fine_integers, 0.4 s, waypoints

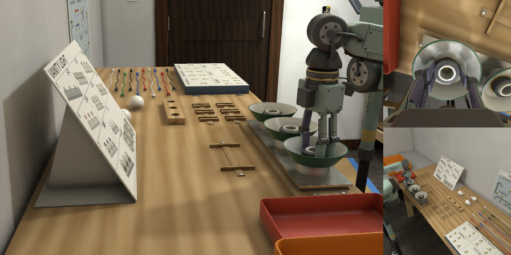R 557 272 924, 0 0 -100, 17 -99 0, 52. Base. Camera 1029 1041 1253, -24 -92 -31, -97 25 1
55670,27230,92410,31296,2668,51,5181,0,0,0

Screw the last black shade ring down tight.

55597,27205,92425,31405,-344,50,4554,15,7,1
